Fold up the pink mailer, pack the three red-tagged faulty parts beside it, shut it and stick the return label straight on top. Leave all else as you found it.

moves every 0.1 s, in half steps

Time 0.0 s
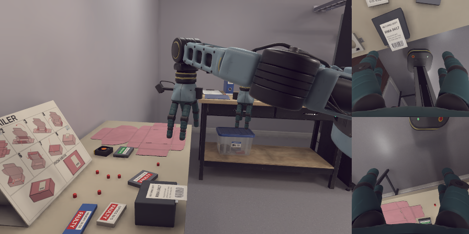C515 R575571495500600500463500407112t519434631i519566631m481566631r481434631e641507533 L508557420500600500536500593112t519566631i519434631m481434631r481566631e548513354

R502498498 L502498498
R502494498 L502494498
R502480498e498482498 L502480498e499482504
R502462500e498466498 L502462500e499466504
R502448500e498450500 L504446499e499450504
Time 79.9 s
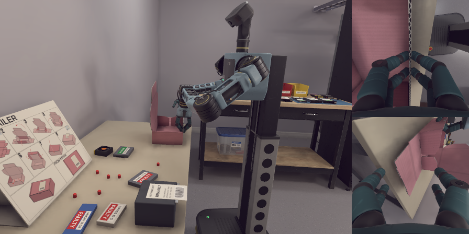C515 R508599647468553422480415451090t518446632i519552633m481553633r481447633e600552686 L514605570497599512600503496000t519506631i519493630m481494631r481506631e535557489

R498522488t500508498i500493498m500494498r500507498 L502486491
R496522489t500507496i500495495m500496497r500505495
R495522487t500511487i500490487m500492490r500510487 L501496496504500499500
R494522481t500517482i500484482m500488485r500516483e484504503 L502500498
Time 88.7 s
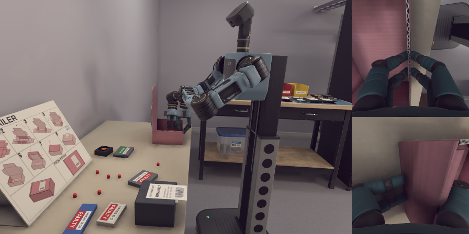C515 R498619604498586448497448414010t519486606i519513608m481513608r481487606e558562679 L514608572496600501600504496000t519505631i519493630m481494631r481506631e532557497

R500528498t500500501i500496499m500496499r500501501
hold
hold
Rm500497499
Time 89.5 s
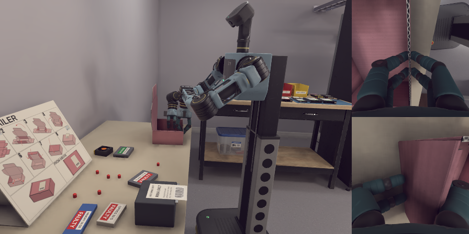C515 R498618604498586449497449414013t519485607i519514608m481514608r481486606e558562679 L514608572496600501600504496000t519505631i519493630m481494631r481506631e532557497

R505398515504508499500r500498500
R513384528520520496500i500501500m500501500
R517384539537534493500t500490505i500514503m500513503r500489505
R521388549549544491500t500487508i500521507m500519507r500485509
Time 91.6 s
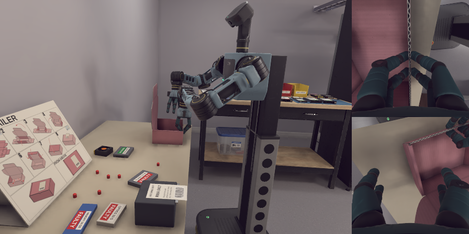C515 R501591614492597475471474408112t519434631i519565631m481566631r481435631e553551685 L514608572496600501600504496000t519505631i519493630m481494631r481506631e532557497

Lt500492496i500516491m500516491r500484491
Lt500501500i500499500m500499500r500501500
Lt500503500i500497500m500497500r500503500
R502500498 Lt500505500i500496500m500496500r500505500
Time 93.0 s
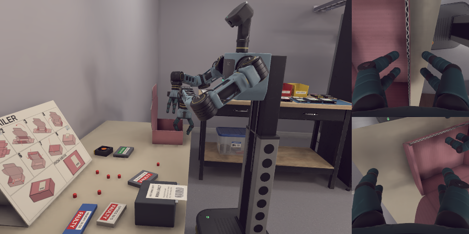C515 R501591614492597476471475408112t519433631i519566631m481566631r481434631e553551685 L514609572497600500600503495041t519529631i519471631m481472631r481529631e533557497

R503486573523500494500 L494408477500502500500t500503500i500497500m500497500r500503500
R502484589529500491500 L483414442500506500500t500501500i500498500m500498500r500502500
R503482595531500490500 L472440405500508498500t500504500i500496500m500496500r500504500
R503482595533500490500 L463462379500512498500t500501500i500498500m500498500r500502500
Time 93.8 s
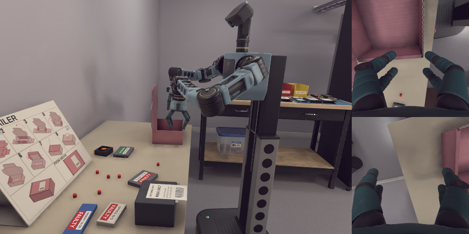C515 R501587637500600499470499405112t519433631i519566631m481566631r481434631e555541691 L505593545498600501599503486052t519534631i519466631m481466631r481534631e537547475

L454496358498514498500t500505500i500495500m500495500r500505500
L454496358498514498500t500501500i500498500m500499500r500501500
L454496358498514498500t500505500i500494500m500494500r500506500e551460436
L454498360500514500500t500501500i500499500m500499500r500502500
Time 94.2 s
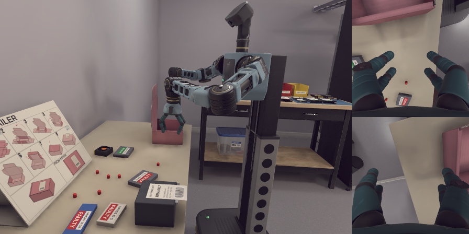C515 R501587637500600500470500405112t519433631i519566631m481566631r481434631e555541691 L498592523499600501598501479060t519538631i519462631m481463631r481537631e546542462

L454498360500514500500t500505500i500494500m500494500r500506500
L454498360498514500500t500501500i500499500m500499500r500501500
L454496360498514500500t500505500i500494500m500494500r500506500
L454496358498514500500t500501500i500499500m500499500r500501500
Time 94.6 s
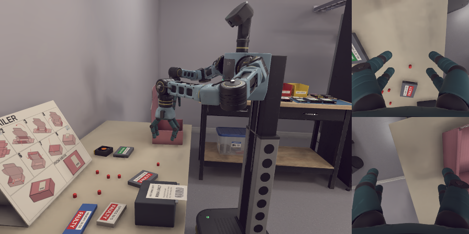C515 R501587637500600500470500405112t519433631i519566631m481566631r481434631e555541691 L491592504499600501596501472066t519541631i519459631m481459631r481541631e553537456

L454496358498514500500t500506500i500494500m500494500r500506500
L454496358498514500500t500501500i500499500m500499500r500501500
L454498360498514500500t500506500i500494500m500494500r500506500
L456498360498514498500t500501500i500499500m500499500r500501500
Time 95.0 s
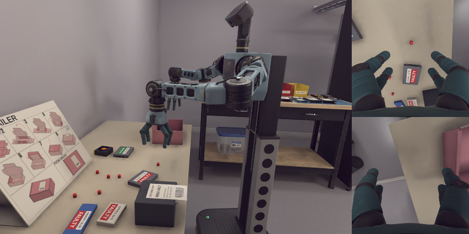C515 R501587637500600500470500405112t519433631i519566631m481566631r481434631e555541691 L483592479500600501593501464075t519546631i519455631m481455631r481545631e555534453

L454498360498514498500t500505500i500494500m500494500r500506500
L454498362498514498500t500504500
L463498389498512500500
L479500429
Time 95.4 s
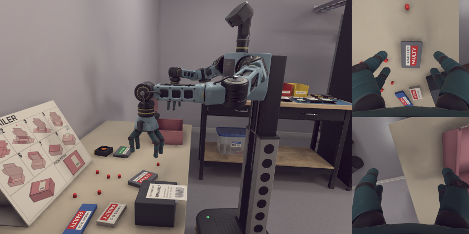C515 R501587637500600500470500405112t519433631i519566631m481566631r481434631e555541691 L475592458501600501590500457085t519551631i519450631m481450631r481550631e552534455

hold
hold
hold
hold
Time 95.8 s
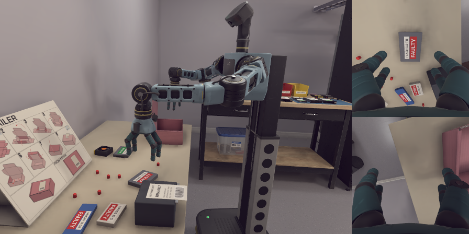C515 R501587637500600500470500405112t519433631i519566631m481566631r481434631e555541691 L474592453500600501590500456086t519551631i519449631m481449631r481551631e551533456

hold
hold
hold
R505500503 L503498504
hold
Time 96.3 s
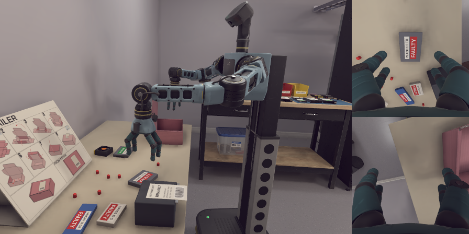C515 R501587637500600500470500405112t519433631i519566631m481566631r481434631e555541691 L474592454500600500590500456086t519551631i519449631m481449631r481551631e551533456

hold
hold
L502506502
L504540499e495506505
L506580499
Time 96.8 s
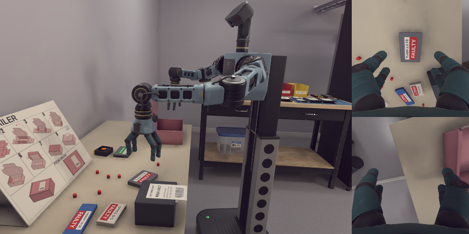C515 R502587637500600500470500405112t519433631i519566631m481566631r481434631e556540691 L474593454500600500590500456086t519551631i519449631m481449631r481551631e551534456

L506610499
L506620499t500496500i500504500m500504500r500496500
L506604499i500507501m500505501r500494501
L506580501i500503500m500503500r500497500
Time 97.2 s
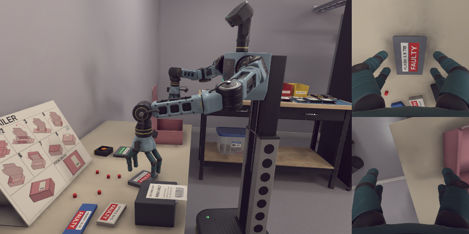C515 R501587637500600500470500405112t519433631i519566631m481566631r481434631e556540691 L475610454501600501590500456080t519548631i519452631m481452632r481548631e549539459

L504548501t500495500i500507500m500506500r500493500
L504524499t500499500i500499500m500500499r500500499
Lr500501500
Lt500495500i500505500m500504500r500496500
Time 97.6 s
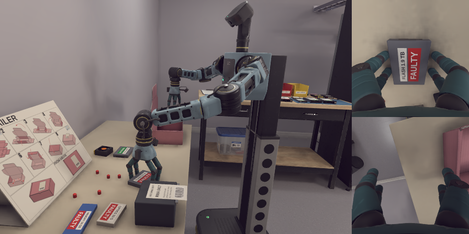C515 R502587637500600500470500405112t519433631i519566631m481566631r481434631e556540691 L475617454500600500590500456075t519546631i519455631m481455631r481545631e549541460

Lt500495500i500504500
Lt500495500m500505500
Li500502500
L502498502500502500500t500494500i500510500m500510500r500490500
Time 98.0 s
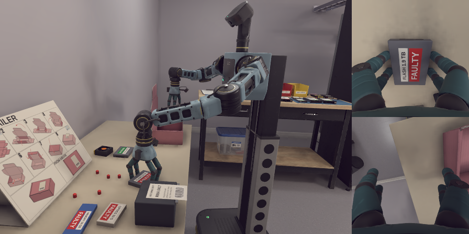C515 R502588637500600500470500405112t519433631i519566631m481566631r481434631e556540691 L475617453500600500590500456068t519541631i519457631m481457631r481542631e549542460

Lt500489499i500518498m500517498r500483498
Lt500487499i500521498m500521498r500480498
Lt500487499
Li500520498r500480498
hold
L502494500
L502470502
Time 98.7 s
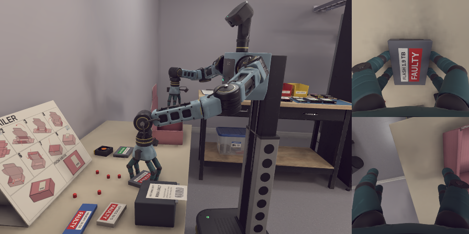C515 R502587637500600500470500405112t519433631i519566631m481566631r481434631e556540691 L475617454500600500589500455065t519540631i519459631m481459631r481540631e549541460

L503442508
L512430541
R502498502 L520432578
L529448613500502500500e521484480
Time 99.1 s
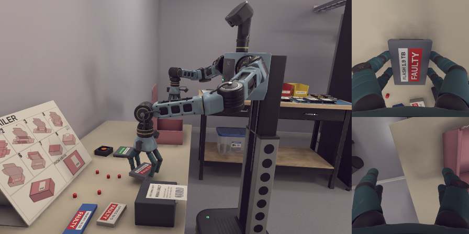C515 R501587637500600500470500405112t519433631i519566631m481566631r481434631e556540691 L475609456500600500589500455065t519540631i519459631m481459631r481540631e551539457

L535460634
L536468642502504500500
L537472646
L537472646504504499500
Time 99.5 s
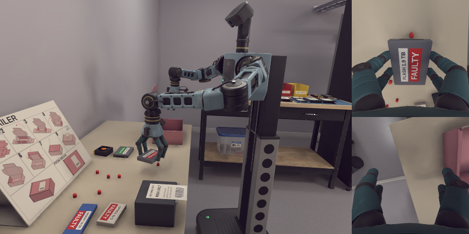C515 R501587637500600500470500405112t519433631i519566631m481566631r481434631e556540691 L480602479500600500589500454065t519540631i519459631m481459631r481540631e553538456

L537472648
L537470648506504499500
L537470648e466508527
L539470645506504499500
